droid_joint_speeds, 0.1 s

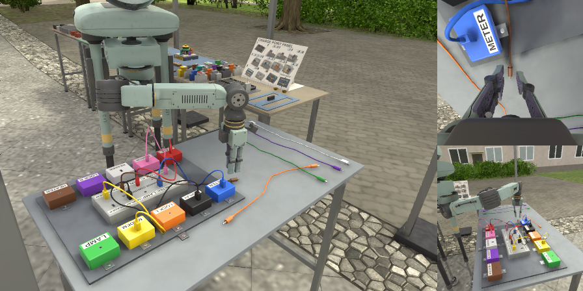R joints 25 106 -88 103 -74 88 -15, 661 230 69, 0 0 -100, -100 -6 0, 25. Torso joints 617. Base. Camera 1501 -171 628, -82 34 -46, 37 93 3

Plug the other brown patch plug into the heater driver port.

[-0.01, -0.01, -0.02, 0.00, -0.01, -0.01, 0.01, 0.80, 0.000, 0.000, 0.000, 0.00]
